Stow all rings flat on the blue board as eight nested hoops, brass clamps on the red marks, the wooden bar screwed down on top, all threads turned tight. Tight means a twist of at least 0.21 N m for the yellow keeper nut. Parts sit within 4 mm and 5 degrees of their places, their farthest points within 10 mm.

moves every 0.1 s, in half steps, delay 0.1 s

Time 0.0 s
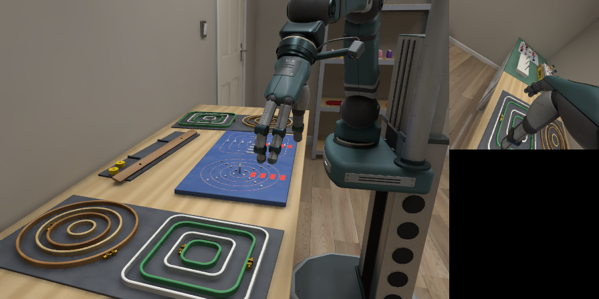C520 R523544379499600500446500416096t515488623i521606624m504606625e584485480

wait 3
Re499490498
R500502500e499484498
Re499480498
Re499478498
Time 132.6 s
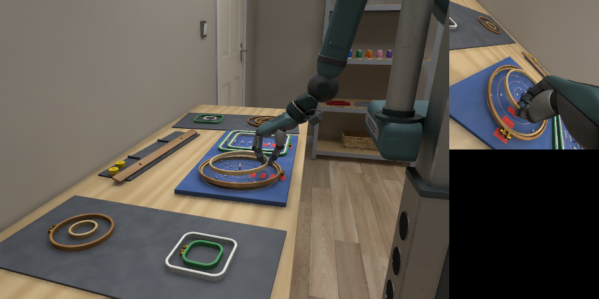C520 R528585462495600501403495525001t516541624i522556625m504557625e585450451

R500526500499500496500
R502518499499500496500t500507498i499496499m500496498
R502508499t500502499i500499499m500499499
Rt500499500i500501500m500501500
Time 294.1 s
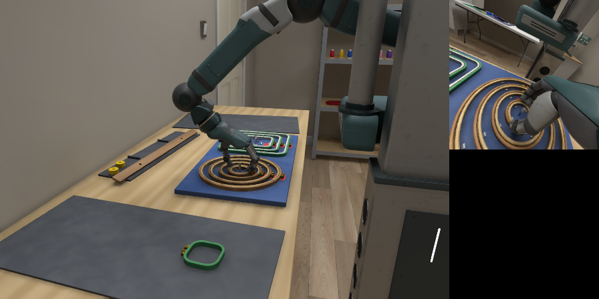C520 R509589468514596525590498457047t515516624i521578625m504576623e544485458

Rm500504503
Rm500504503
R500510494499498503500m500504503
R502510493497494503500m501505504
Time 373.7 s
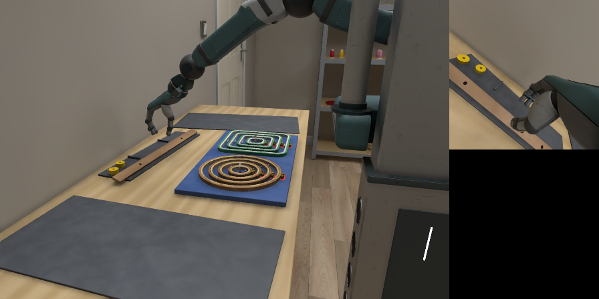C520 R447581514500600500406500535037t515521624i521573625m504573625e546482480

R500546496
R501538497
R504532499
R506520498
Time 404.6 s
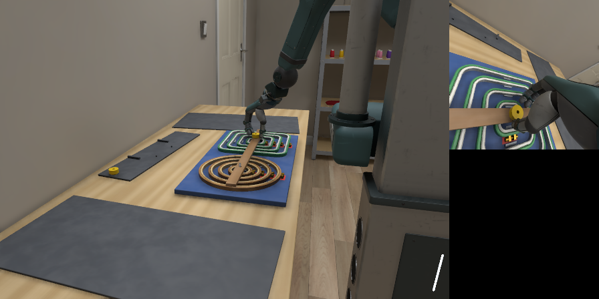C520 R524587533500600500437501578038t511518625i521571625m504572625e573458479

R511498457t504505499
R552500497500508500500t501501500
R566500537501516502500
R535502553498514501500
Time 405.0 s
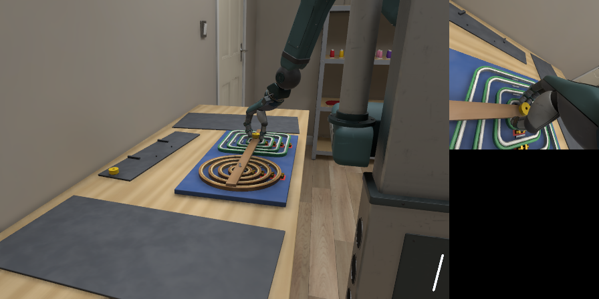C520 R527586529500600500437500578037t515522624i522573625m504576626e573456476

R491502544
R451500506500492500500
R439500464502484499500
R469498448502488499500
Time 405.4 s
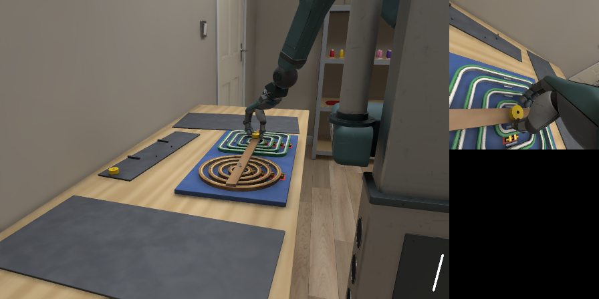C520 R524587533500600499437501578039t511518625i521571625m504572625e573458479

R513500456t503506499
R552500495500508500500t501502499
R563500536500516500500
R534502553498514501500t500499500
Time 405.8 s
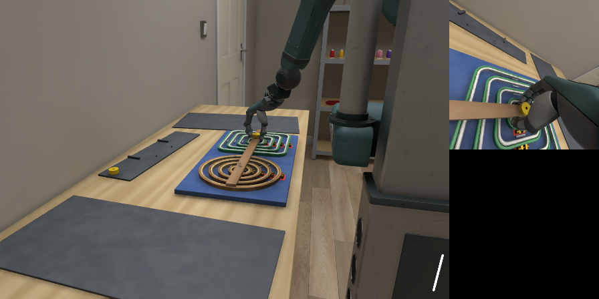C520 R527586529500600500437500578037t515523624i522573625m504576626e573456476

R494502545500504500500m500497499
R453500505500492500500m500499500
R437500464500484500500
R468498446500488500500
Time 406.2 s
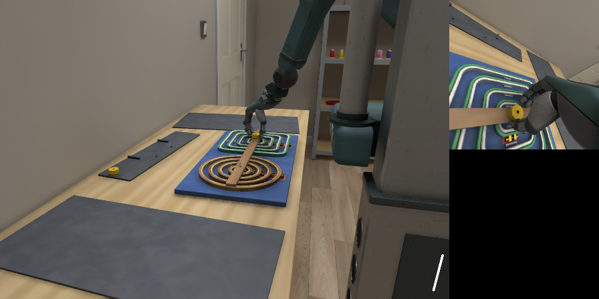C520 R525587534500600500439501579036t512520624i521571625m504571625e573458479

R513498456t503506500
R552498497501508502500t501502500
R564500537500516500500
R535504553498514501500
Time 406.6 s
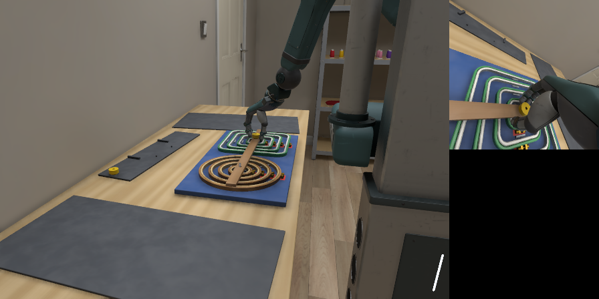C520 R527586529500600501437499578037t515523624i522573625m505576626e573456476

R493502543498504501500
R453500505500492500500
R437500464500484500500
R466498447500488500500
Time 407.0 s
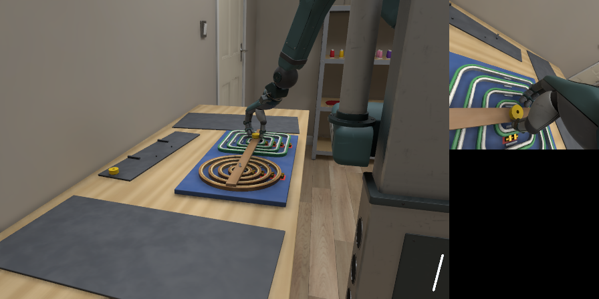C520 R524587533500600499437501578038t511518624i521571625m504571625e573458479

R511498457
R552500497500508500500
R566500537500516500500
R535502551500514500500
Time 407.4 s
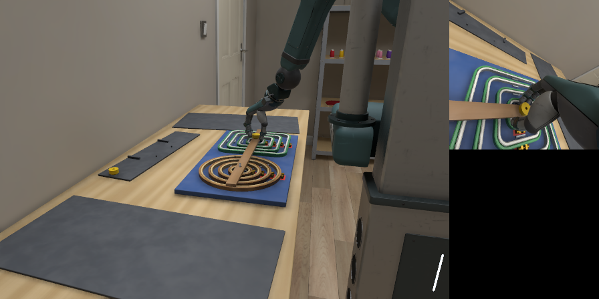C520 R527586529500600500437500578037t515522624i522573625m505576626e573456476

R493502543500504500500
R453500505500492500500
R437500464500484500500
R466498447500488500500
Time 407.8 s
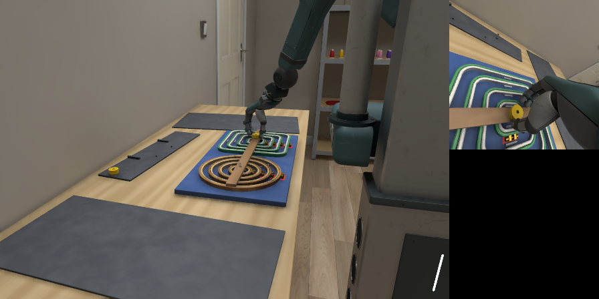C520 R524587533500600499437501578038t511518624i521571625m504571625e573458479

R511498457t503505500
R552500497500508500500t501501500
R567500534500516500500
R551502532498514501500
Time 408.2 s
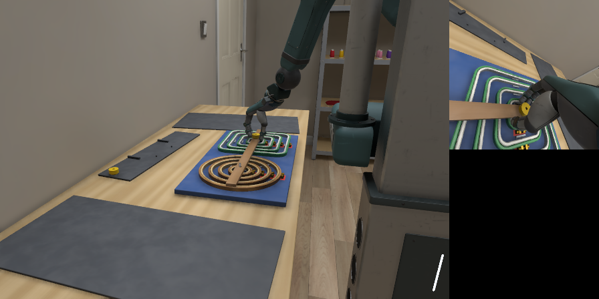C520 R527586529500600500437500578037t515523624i522573625m505576626e573456476

R527502513
Ri499495500
Ri500496500
R500500504500500500500
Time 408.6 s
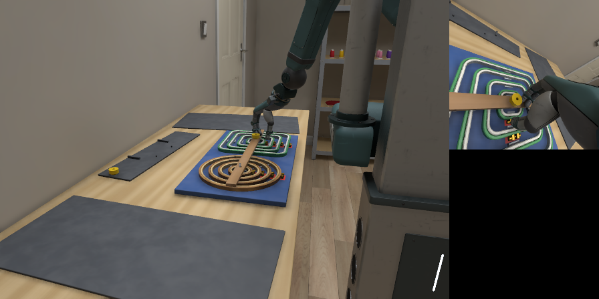C520 R532587532500600500441500581035t515522624i521573626m504571625e576456478

R486500520i500496499
R468500529500498500500
R445500502500490500500i500501500
R436498463500484500500
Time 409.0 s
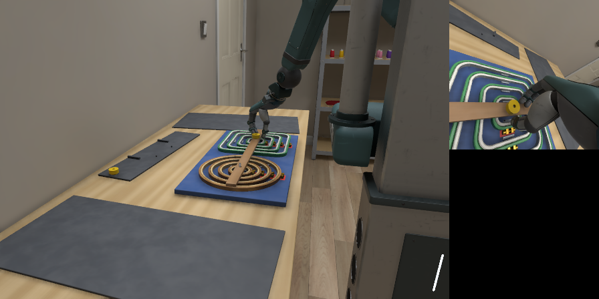C520 R527587535500600500440501580033t515522624i521569625m504571625e574457480

R468498444500488500500
R511500455t504505500i500501500
R551500498501508502500t501502500
R564500537501516502500
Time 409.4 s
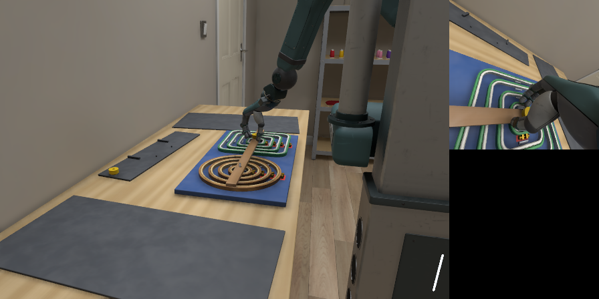C520 R524587527500600500435500576035t515522624i521571625m504573626e572456476

R535502551498514501500
R493500543497504499500
R453498505500492500500
R439500464502484499500
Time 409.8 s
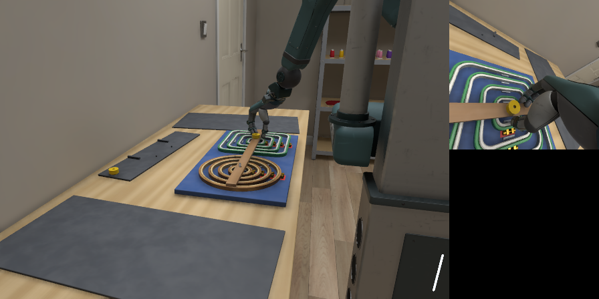C520 R527587535500600499440501580034t515522624i521571625m504571625e574457479

R469498448502488499500
R513500456500496500500
R550500496501508502500
R565500535500516500500
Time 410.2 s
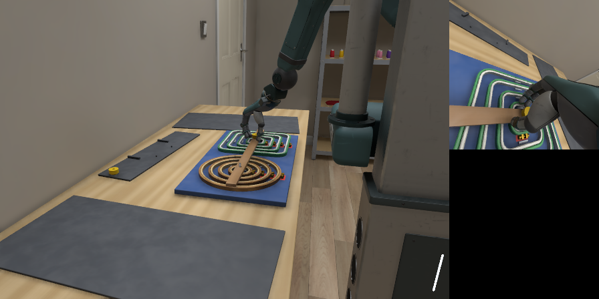C520 R524587527500600500435500576035t515522625i521571625m504573626e572456476

R543502544497514499500
R512500532499506498500t500502500i499496499m500498499
R492498514503494497500t500506499i500496499m500499499
R489500500506486493500t500501500i500498500m500499500
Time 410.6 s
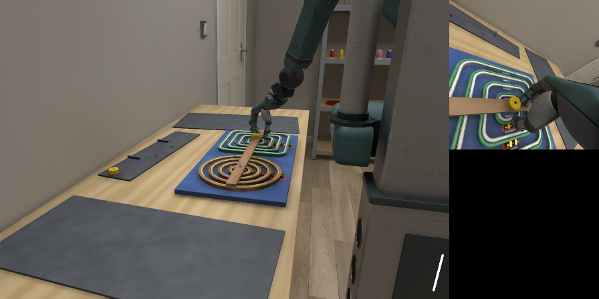C520 R530587534501600500440500580033t515523624i521572625m504571625e575456479

R491500493510478492500t500499500
R490500491513474489500
R487500488512472487500
R485500489513472489500
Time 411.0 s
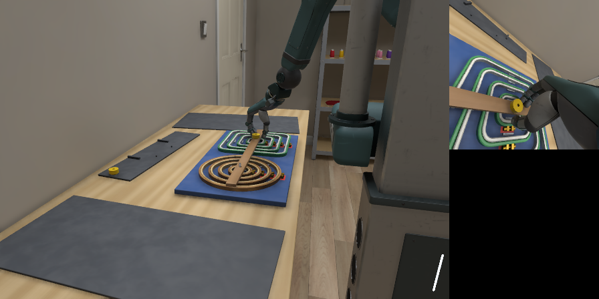C520 R528587533507599508428500569031t515524624i521570625m504570625e574457478

R487500490511476489500
R492502490508482493500
R496500495505490496500
hold
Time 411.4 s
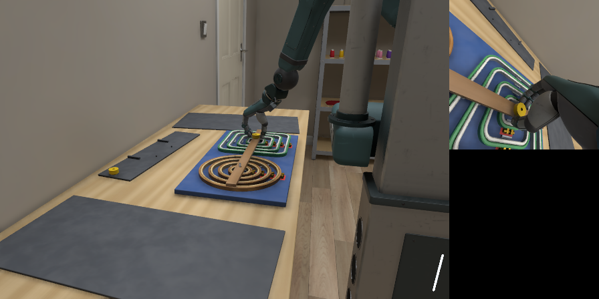C520 R526587531512598517418500557031t515524624i521570625m504570625e572457477

hold
R499500498
hold
hold
hold
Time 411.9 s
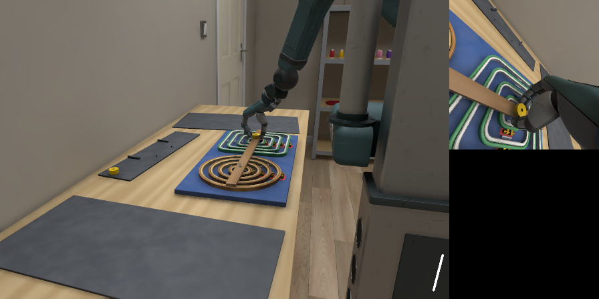C520 R526587531512598518417500556031t515524624i521570625m504570625e572457477

hold
R497500499t500505500i500496500m500495500
hold
Ri500496500m500495500
R500498500t500499500i500496500m500495500
Ri500496500m500495500
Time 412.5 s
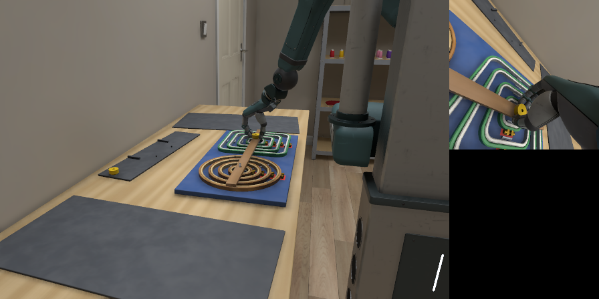C520 R525587531512598517417500556024t515527625i521566625m504565625e572457477

Ri500495500m500497500
Rt500508498i500497499m500499499
Rt502520495i499491497m500496498
Rt503530490i499485494m500492496
Rt503524492i499486495
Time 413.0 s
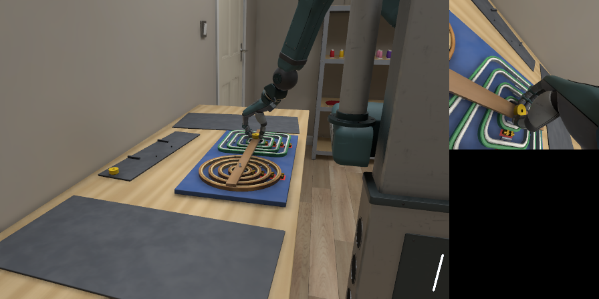C520 R525587531512598517417500556021t515527624i521563625m504563625e572457477

Rt503524492i500484495m500491497
hold
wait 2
R501500502497506503500
R501502502491514505500
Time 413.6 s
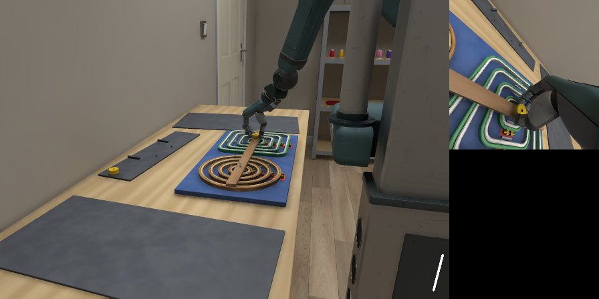C520 R525587531512598517417500556019t515528624i522563625m503562625e572457477

R501504504488520509500
R503504503487524511500t504528490i498483493m501491496
R503504503485526512500t505531487i498481492m501490495
R503504503487524511500t507534486i498479491m501489495
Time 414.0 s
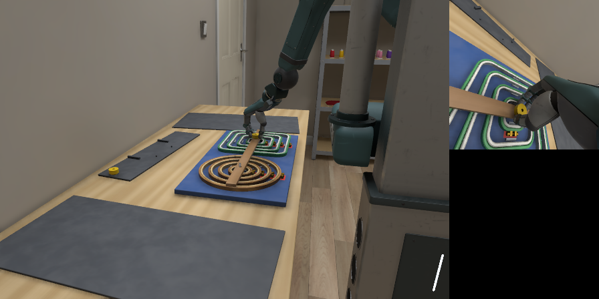C520 R525587531507600507427500568018t512529624i522562625m504562625e572457477

R503504501492516507500
Rt510534485
hold
hold
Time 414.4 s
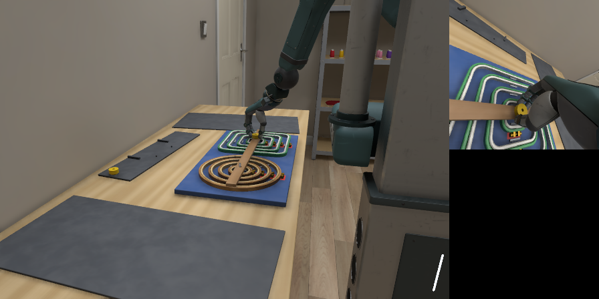C520 R525587531503600502434500575018t511529624i523561625m504562625e573457478

R503504503496512506500t511533486
R506504504491520510500
R503504503492516507500t512534486
R503504503
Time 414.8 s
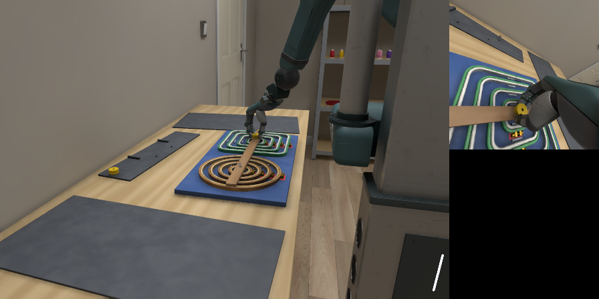C520 R525587531499600499439500579018t511529624i523561625m504563625e573457478

hold
hold
R505502502497512508500
R508504503494520511500t503531486m501487495
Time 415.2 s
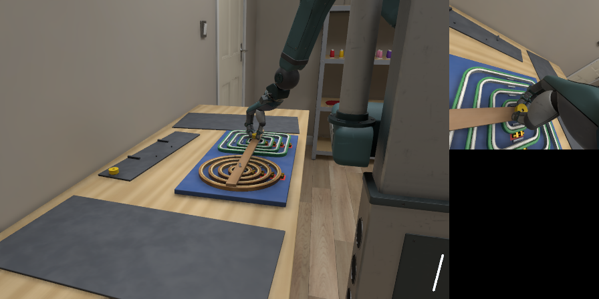C520 R525587531497600498442500581016t519531624i523560625m504563625e573457478

R508504503495516508500
hold
hold
R501500502500500500500
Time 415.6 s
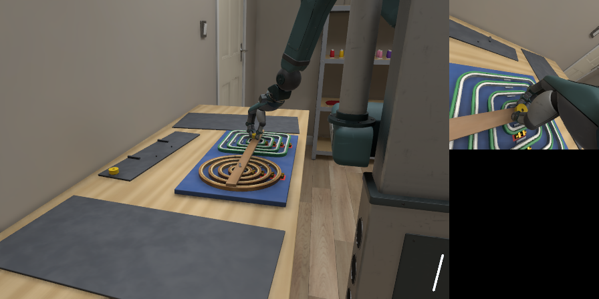C520 R525587531492600496448499586016t519531624i523560625m505562624e573457478

hold
R503500501
Rt501532486
R500500500500500500500
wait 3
R500500500500500500500
hold
hold
Rt500531486
hold
Rt500518494i498489496m500493498
Rt500502500i500499500m500499500
Rt500498500i500502500m500502500
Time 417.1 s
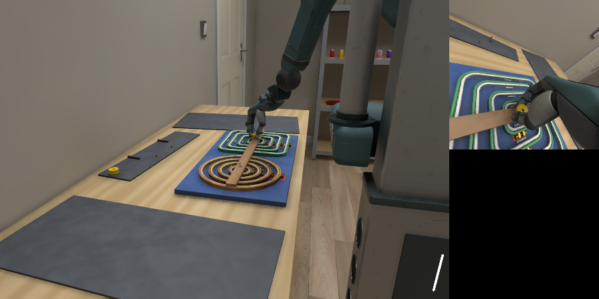C520 R525587531492600496448499585016t518530624i523560625m504563625e573457478

Rt500497500i500504500m500504500
Rt500494500i500508500m500508500
Rt498494499i499508500m500508500
Rt497496500m500508501
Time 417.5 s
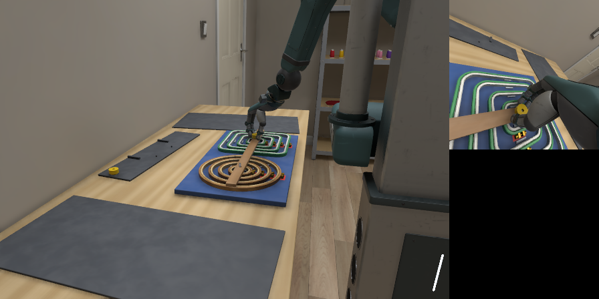C520 R525587531492600496448499585027t518525624i523567625m504568625e573457478

Rt498499500i499502500
Rm500504501
Rt499501500i499500500
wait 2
R503502501500496496500m500501501
R504502500505488492500
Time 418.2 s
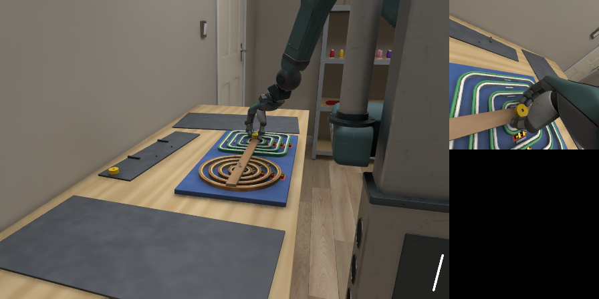C520 R525587531492600496448499585034t515523624i521570625m504574625e573457478

R502502499508480488500m500500501
R499502498512474487500
R497500497514472486500m499500500
R497498497514472486500m499500500
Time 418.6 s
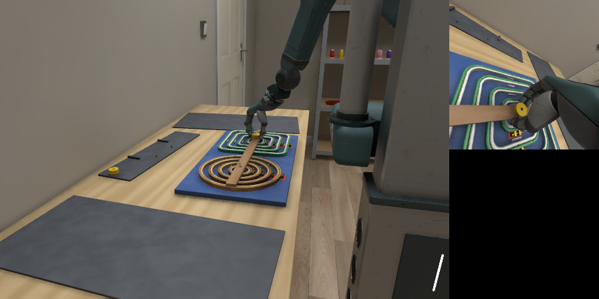C520 R526587531500600502437499578034t515523624i521570625m504573626e573457478

R497498497511474485500m500498500
R497498497511474485500m500497499
R497498497513476489500
R497500497510482492500m500499500
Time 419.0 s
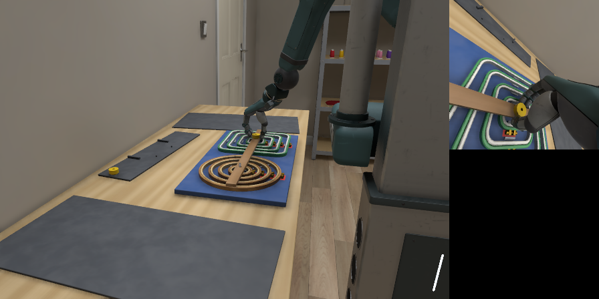C520 R526587531509599512423500563033t515523624i521570625m504572625e572457477

R499500498504490494500
hold
hold
hold
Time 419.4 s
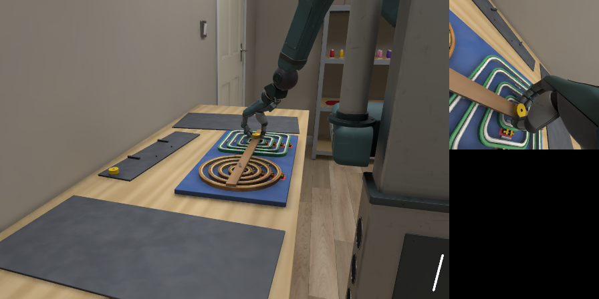C520 R525587531512598517417500556032t515523624i521570625m504571625e572457477

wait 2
Rt500504500i500496500m500495500
hold
Rt500504500m500495500
Rt500504500i500496500m500495500
Rt500499500m500495500
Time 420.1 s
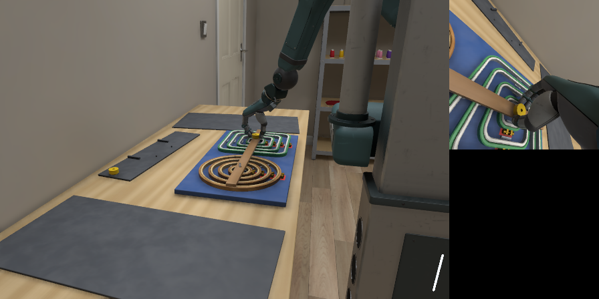C520 R525587531512598517417500556025t515526624i521567625m504566625e572457477

Ri500496500m500494500
Rt500501500i500501500m500499500
R501500497t501514497i500493498m501496498
Rt502527492i499485495m501492496
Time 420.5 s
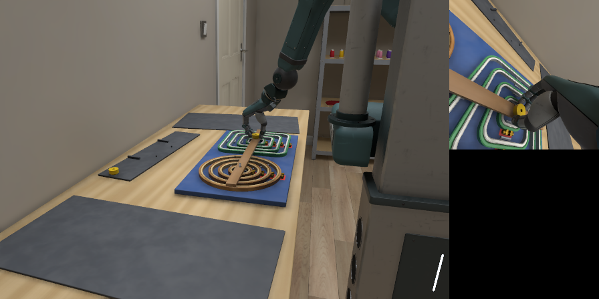C520 R525587531512598517417500556022t515526624i521565625m504562626e572457477

Rt502526491i499483494m501491495
Rt503526490m500490495
Rt503527489i499482493m500490495
Rt503530488i499479492m500489495
Rt504531487m501488495
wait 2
R500500500497506503500
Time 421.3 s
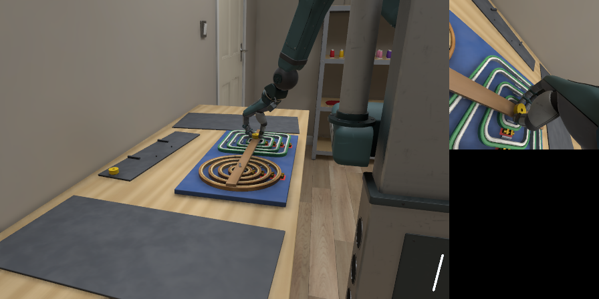C520 R526587531512598517417500556018t515530624i521564625m504561625e572457477

R501502502492514507500
R501502504489520511500
R501504504487524511500
R503504503485526512500
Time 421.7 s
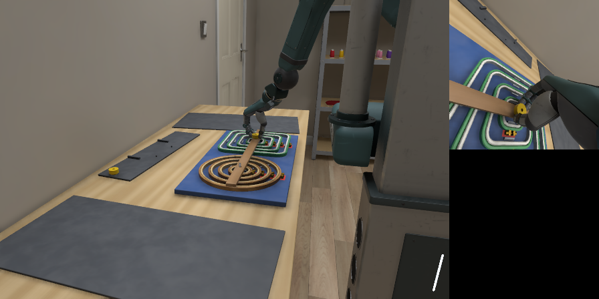C520 R525587531508599511424499565018t513530624i521563625m504561625e572457477

R503504503487524511500
R503504503492516507500
Rt510532487
hold
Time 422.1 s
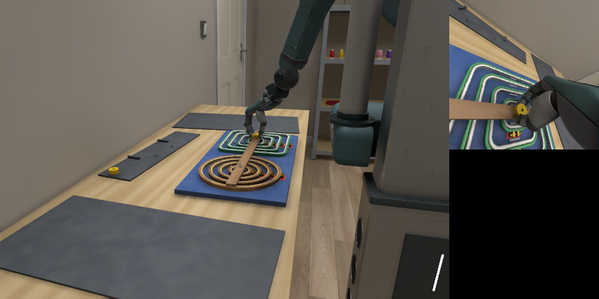C520 R525587531503600503433500574017t511530624i521562625m504562625e573457478

hold
R505504502496512506500
R506504504492520512500t511532486
R506504504493516509500
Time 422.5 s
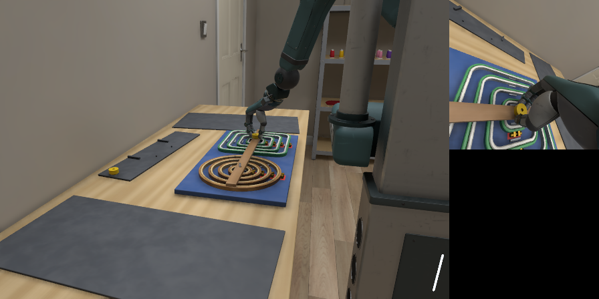C520 R526587531500600501437499578017t511530624i521562625m504562625e573457478

hold
Rt513532486
R503504503498502501500
hold
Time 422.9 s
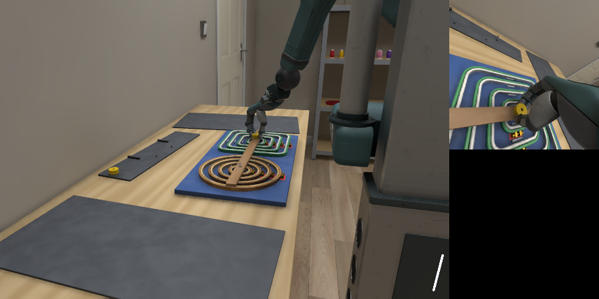C520 R526587531497600499441499581017t511530623i521562625m504562625e573457478

R505504502498504501500
R506504504496512506500t514532486m500488495
R508504503492520512500
R508504503493516509500
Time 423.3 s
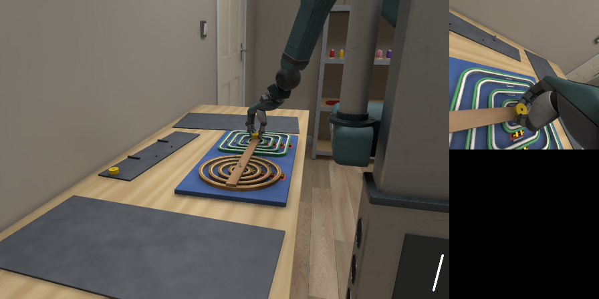C520 R526587531495600497445500584017t512530624i522562625m504562625e573457478

R506504504497508503500
hold
hold
R505504502497512508500
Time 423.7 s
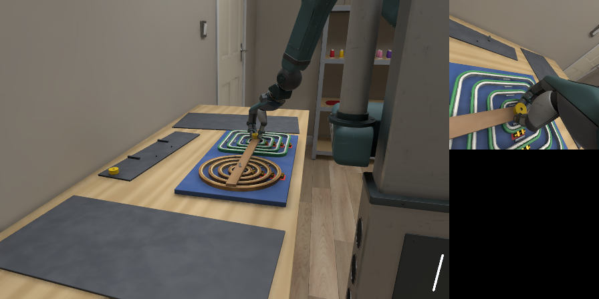C520 R526587531492600495449500586017t514530624i521563625m503561625e573457478

R507504502494520513500
R507506502493516509500
R505506502497508503500
Rt513532486i498479491m501490496
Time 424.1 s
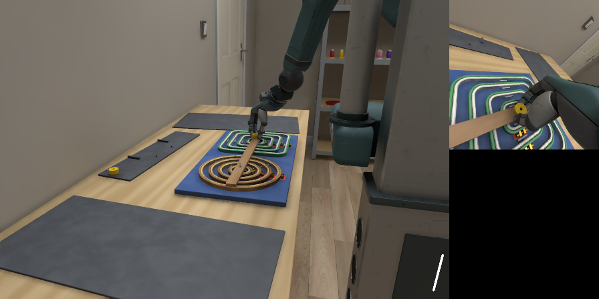C520 R526587531486599494457500590017t513530624i521563625m503561625e574457479

hold
R505506502498504501500
R507506502495514508500
R509506501492522514500
